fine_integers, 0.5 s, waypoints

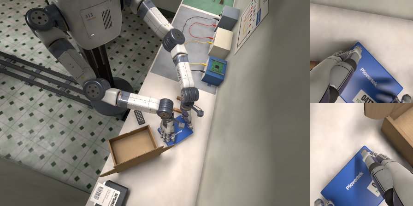R 730 35 887, 27 69 -67, 18 -72 -67, 31, tips 56 104 74, 27 144 97, 4 157 97, -18 149 92, -40 123 85. L 728 37 886, 2 -74 -67, -41 -62 67, 31, tips 55 -103 74, 27 -141 100, 4 -158 96, -19 -149 92, -40 -120 89. Base. Camera 779 -294 1720, -26 36 -90, 66 74 10
73040,3522,88722,-23444,-893,-4175,3143,5587,10415,7393,2654,14377,9700,369,15740,9691,-1826,14932,9203,-3972,12305,8525,72833,3707,88627,22720,-4777,2426,3117,5525,-10334,7406,2652,-14130,9983,357,-15774,9626,-1872,-14916,9207,-3970,-12020,8864,0,0,0

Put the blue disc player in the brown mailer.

72379,4181,96667,-23222,-986,-4198,1554,5579,10445,7403,2654,14375,9703,577,14589,10873,-1726,13935,10327,-3968,12303,8529,72036,3027,96523,22495,-4801,2440,1497,5525,-10434,7406,2677,-14382,9605,546,-14686,10848,-1590,-14009,10314,-4007,-12216,8600,6,0,3
